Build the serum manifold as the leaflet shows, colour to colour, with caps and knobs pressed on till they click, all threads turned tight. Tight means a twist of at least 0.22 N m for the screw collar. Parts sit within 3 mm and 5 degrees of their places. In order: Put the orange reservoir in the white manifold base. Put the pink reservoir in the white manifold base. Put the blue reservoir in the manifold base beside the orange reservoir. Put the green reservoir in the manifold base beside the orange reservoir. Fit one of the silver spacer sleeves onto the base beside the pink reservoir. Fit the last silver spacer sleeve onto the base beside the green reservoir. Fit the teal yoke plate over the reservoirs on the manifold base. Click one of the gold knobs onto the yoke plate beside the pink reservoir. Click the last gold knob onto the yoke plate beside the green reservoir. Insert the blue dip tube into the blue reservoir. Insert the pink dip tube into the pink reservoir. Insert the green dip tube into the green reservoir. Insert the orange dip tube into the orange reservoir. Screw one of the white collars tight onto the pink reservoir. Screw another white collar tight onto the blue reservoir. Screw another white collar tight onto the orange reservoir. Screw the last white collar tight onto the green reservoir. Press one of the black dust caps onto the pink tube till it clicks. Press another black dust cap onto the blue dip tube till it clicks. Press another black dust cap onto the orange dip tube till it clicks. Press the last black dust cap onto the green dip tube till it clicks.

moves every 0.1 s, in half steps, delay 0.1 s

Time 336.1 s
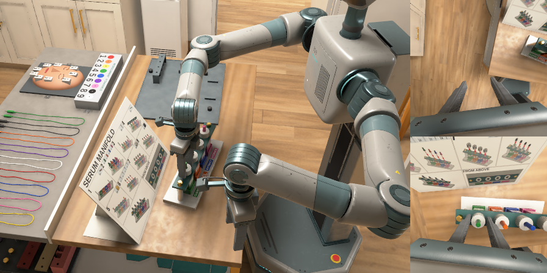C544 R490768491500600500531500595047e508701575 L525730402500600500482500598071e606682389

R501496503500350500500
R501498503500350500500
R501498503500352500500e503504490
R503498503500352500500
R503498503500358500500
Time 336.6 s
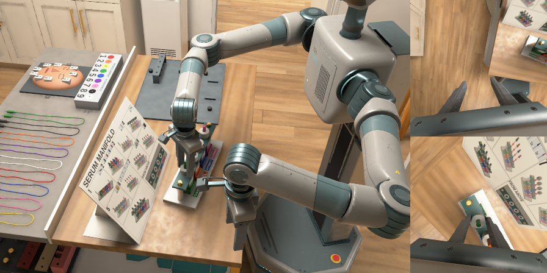C544 R490768491500600500444500583047e508700575 L525730402500600500482500598071e606682389

R503498503500396500500
R501498503500440500500
hold
hold
R503498503
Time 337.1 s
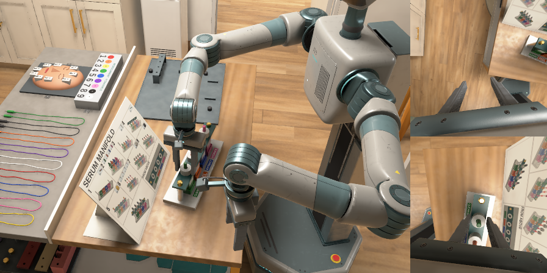C544 R490768491500600500405501531047e508700575 L525730402500600500482500598071e606682389

hold
R503498503500510500484
R501498503500526500500
R501500503500556500500
R501500503500588500500
R501500503500616500500
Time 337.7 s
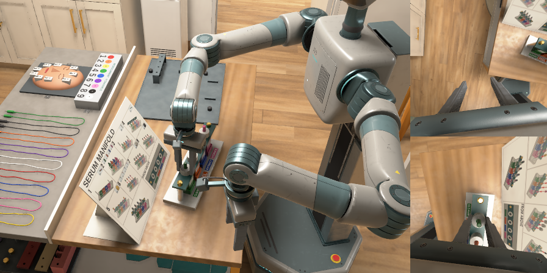C544 R490768491501600500407501537036e508700575 L525730402500600500482500598071e606682389

R501500503500630500493
R501502504500636500504
R501502504500638500500
R501502504502638501500
R501502504502640501500
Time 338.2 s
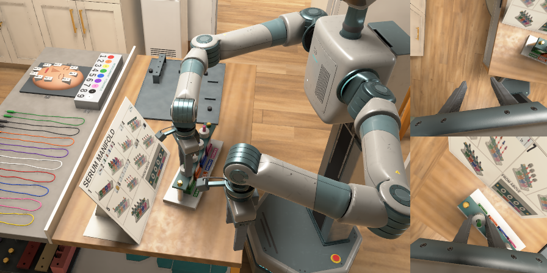C544 R490768490500600499462501592036e508700575 L525730402500600500482500598071e606682389

R501502504502640501500e505516491
R501502504500640500500
R501502504500638500500
R501502504500638500500
R501502504500640500500
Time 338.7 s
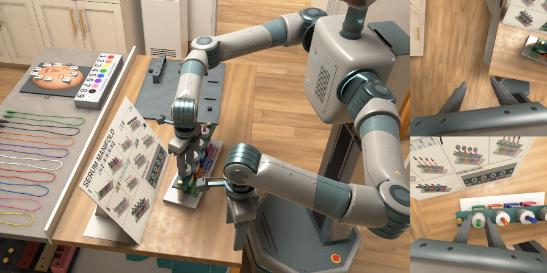C544 R490768490500600499561501580036e508702575 L525730402500600500482500598071e606682389

R501502504501640498500
R501502504501640498500
R503502505501638498500
R503502505502628501500
R503502505502610501500
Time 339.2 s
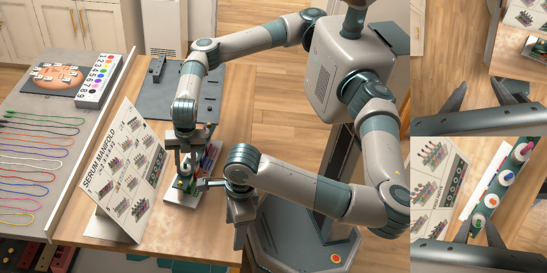C544 R490768490500600500600500497036e508704575 L525730402500600500482500598071e606682389

R503500505502594501500
R503500505501584498500
R503500505500570500500
hold
hold
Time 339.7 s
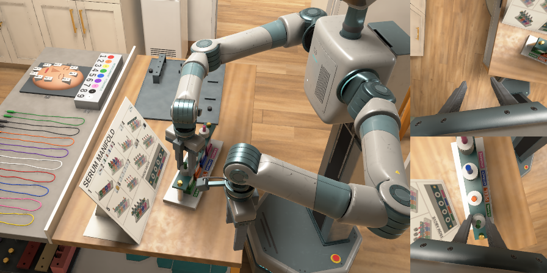C544 R490769491500600500578500437038e508705574 L525730402500600500482500598071e606682389

R499500502
hold
R499500502500504500500
hold
hold
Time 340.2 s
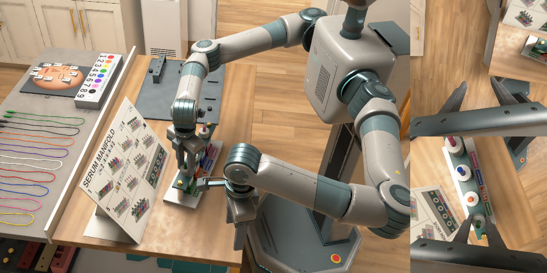C544 R490769491500600500572500430037e508705574 L525730402500600500482500598071e606682389

R501500503500510500490
R501500503499516502500
R501500503499518502500
hold
R501500503500506500500
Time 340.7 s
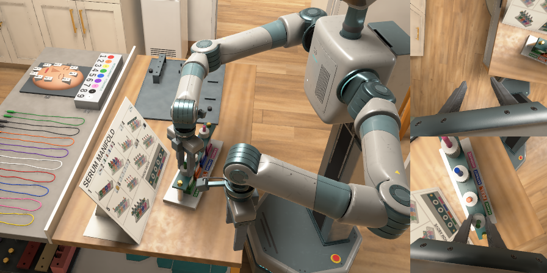C544 R490769491500600500567500426037e508705574 L525730402500600500482500598071e606682389

hold
hold
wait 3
R501500503500514500500
R501500503500526500500
R501500503500526500500
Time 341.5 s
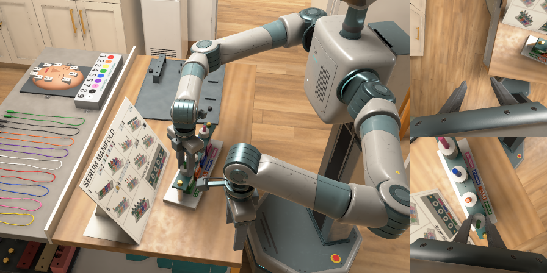C544 R490769491500600500565500424037e508705574 L525730402500600500482500598071e606682389

hold
hold
hold
hold
R501500503500504500514
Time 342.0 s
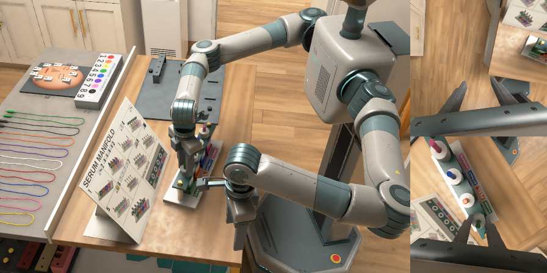C544 R490769491500600500557500418036e508705574 L525730402500600500482500598071e606682389

hold
hold
hold
R503492503e504508495
R503474503e502494494
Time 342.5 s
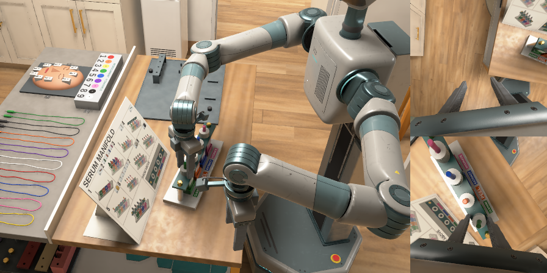C544 R490769491500600500556500417050e508706574 L524730402500600500482500598071e606682389

R504450506e499480496
R505414518
R509392539
R515392572e475434565 Le496500501
R521410604e470436598 Le496502501
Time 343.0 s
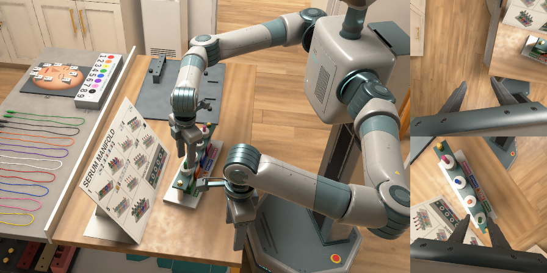C544 R491758492500600500556500417050e507701576 L524730402500600500482500598071e606683389

R525438630
R529464644500500500486
R529486650e481484643
R531500651e489478650
R532512653
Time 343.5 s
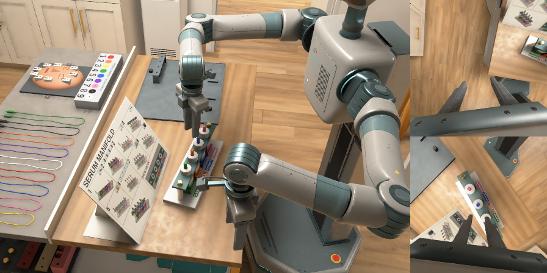C544 R496746519499600499556500417036e502692600 L524730402500600500482500598071e606683389

R534522654
R533530652
R531536651
R530542648
R530546646
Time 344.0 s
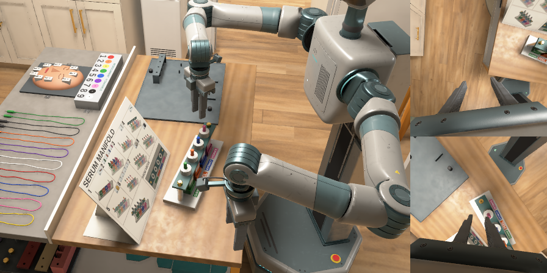C544 R501750545499600499556500417036e503692630 L525730402500600500482500598071e606683389

R531550645
R532554643
R530560640e562532634
R529564638e569530630
R528568635e577530626
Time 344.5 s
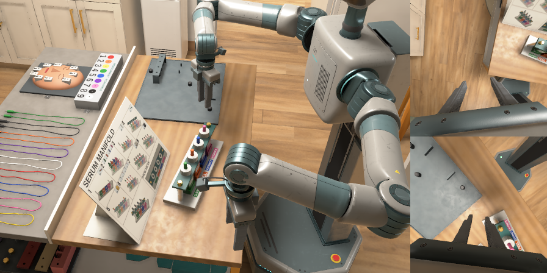C544 R507762576499600500556500417036e513699658 L525730402500600500482500598071e606683389

R528576629e581536614
R526582620e584546605
R523586604
R517578577
R510562547
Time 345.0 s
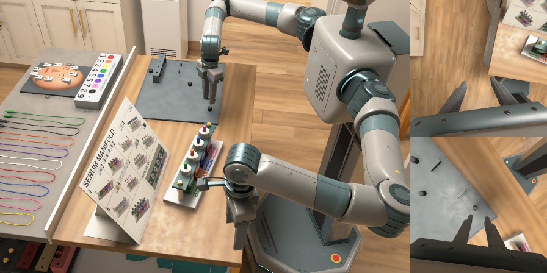C544 R512777599500600500556500417036e529707681 L525730402500600500482500598071e606683389

R505538523
hold
hold
hold
hold
hold
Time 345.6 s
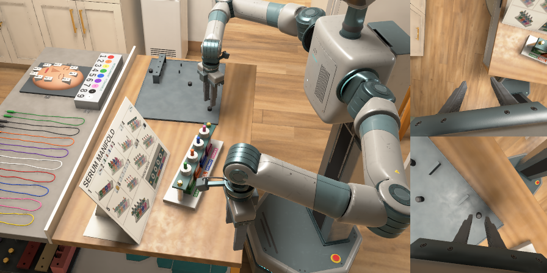C544 R513784603500600500556500417036e534710686 L524730402500600500482500598071e606683389

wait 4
R502500501
hold
hold
R502510501500498500500
R502522501500496500500
R504534501
R502538501
R501536503
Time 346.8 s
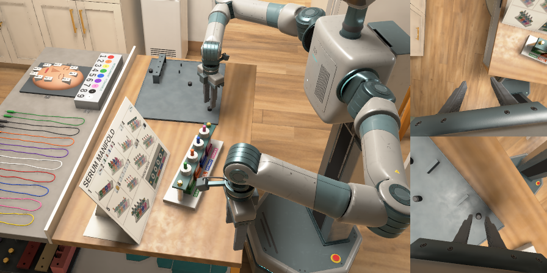C544 R513787603500600500557500418036e534712685 L525730402500600500482500598071e606683389

R501532503
hold
R502510501499500502464
hold
hold
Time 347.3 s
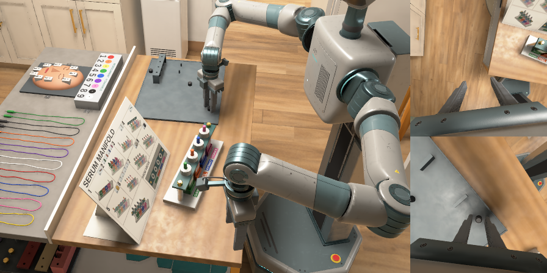C544 R513793603500600500557500418036e534715685 L524730402500600500482500598071e606683389

hold
R501498503
hold
hold
hold
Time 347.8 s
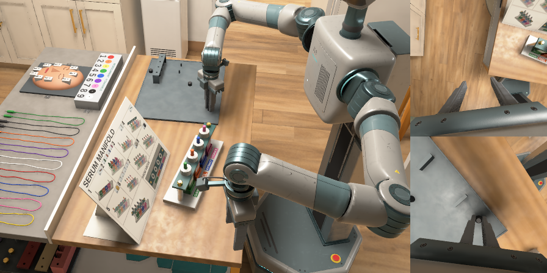C544 R513793603499600500557500418018e534715685 L524730402500600500482500598071e606683389

R502498501
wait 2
R501478490
R500458475
R497432444e452476453
R494416416e431470427
R491410392
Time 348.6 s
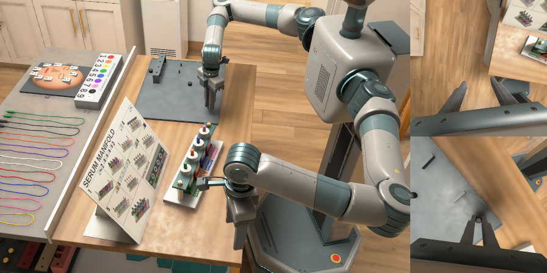C544 R513786598499600500557500418018e532713683 L525730402500600500482500598071e606683389

R490410381501500498500
R491412377
R490412375
R491416373
R491418371
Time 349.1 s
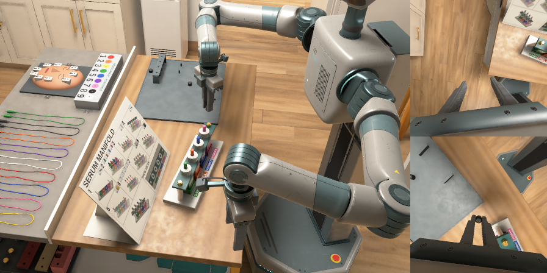C544 R510769575500600500557500418018e515707662 L524730402500600500482500598071e606683389

R491420371e446450367
R491420371e455452366
R490424375e464448371
R492430382
R493444403
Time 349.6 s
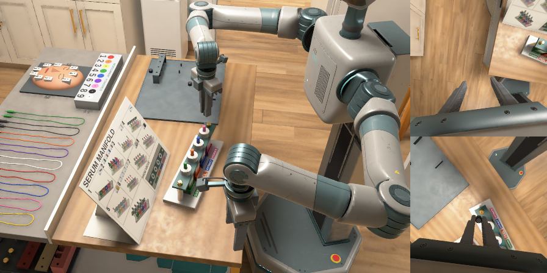C544 R507753549500600501557500418018e504698635 L525730402500600500482500598071e606683389

R495458431
R498474461
hold
hold
hold
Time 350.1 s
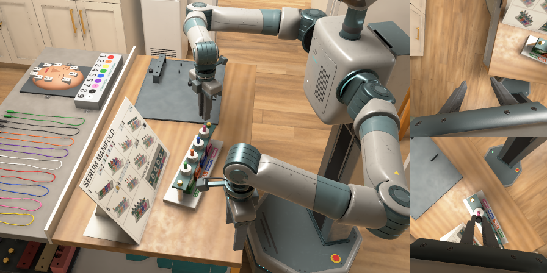C544 R506747537500600500557500418018e502692621 L525730402500600500482500598071e606683389

hold
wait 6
R503500505
hold
hold
hold
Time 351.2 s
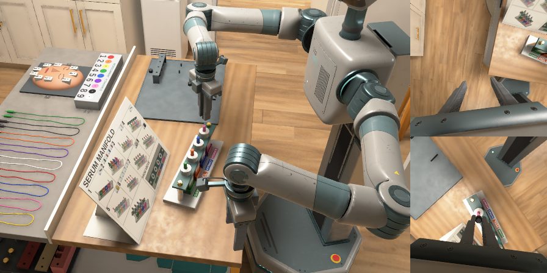C544 R506747537500600500557500418018e502692621 L525730402500600500482500598071e606683389

R501498503
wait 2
R501514503
R501532503
R501548503
R501552503
R501544503
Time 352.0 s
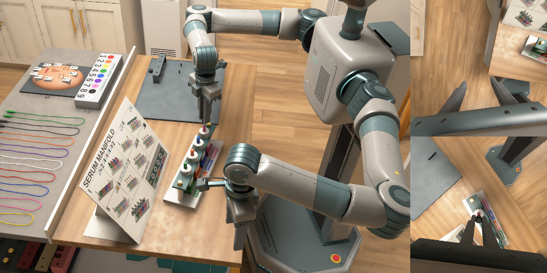C544 R506752537500600500557500418018e502695621 L525730402500600500482500598071e606683389

R502534501
R501524503
R501520503
R501520503
R501520503
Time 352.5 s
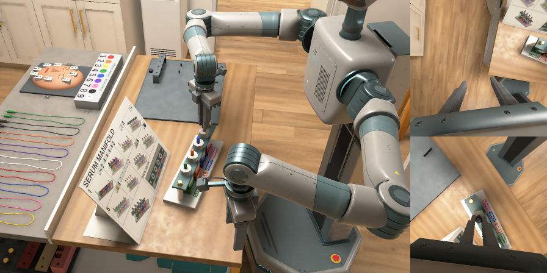C544 R506759537500600500557500418018e502699622 L525730402500600500482500598071e606683389

R501520503
R503522503
R503524503
hold
hold
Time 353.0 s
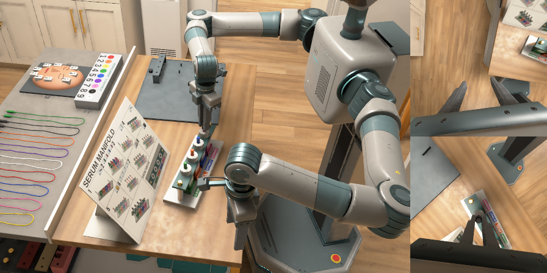C544 R506760537499600500557500418019e502700622 L525730402500600500482500598071e606683389

hold
hold
R501512503
R501504503
R501498503
R501492503
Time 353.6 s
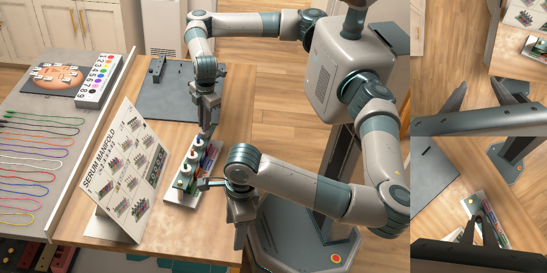C544 R506760537500600500557500418018e502701622 L525730402500600500482500598071e606683389

hold
R503490503
hold
hold
hold
